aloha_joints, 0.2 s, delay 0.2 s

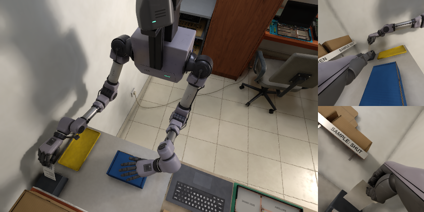R joints 19 15 86 17 -21 -4, 695 -376 997, 73 -3 -68, 68 3 73, 0, tips 15 41 123, 21 53 125, 5 52 125, -11 49 121, -29 50 109. L joints 23 -7 103 42 -97 -39, 531 69 967, -1 -33 -95, -50 82 -28, 29, tips 56 -104 74, 30 -143 97, 5 -153 102, -20 -144 98, -44 -122 85. Torso joints 488. Base. Camera 713 234 1921, -51 -18 -84, -35 94 1
[0.393, -0.128, 1.793, 0.735, -1.696, -0.676, 0.30, 0.056, -0.104, 0.074, 0.030, -0.143, 0.097, 0.005, -0.153, 0.102, -0.020, -0.144, 0.098, -0.044, -0.122, 0.085, 0.330, 0.264, 1.497, 0.299, -0.362, -0.076, 0.00, 0.015, 0.041, 0.123, 0.021, 0.053, 0.125, 0.005, 0.052, 0.125, -0.011, 0.049, 0.121, -0.029, 0.050, 0.109, 0.488, 0.000, 0.000, 0.000]

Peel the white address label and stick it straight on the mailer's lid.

[0.394, -0.128, 1.792, 0.735, -1.695, -0.677, 0.31, 0.055, -0.104, 0.074, 0.030, -0.144, 0.097, 0.005, -0.153, 0.102, -0.020, -0.145, 0.097, -0.045, -0.122, 0.086, 0.219, 0.334, 1.717, 0.901, -0.497, -0.539, 0.00, 0.016, 0.047, 0.121, 0.021, 0.048, 0.123, 0.005, 0.050, 0.124, -0.011, 0.049, 0.121, -0.029, 0.050, 0.109, 0.488, 0.000, 0.000, 0.000]
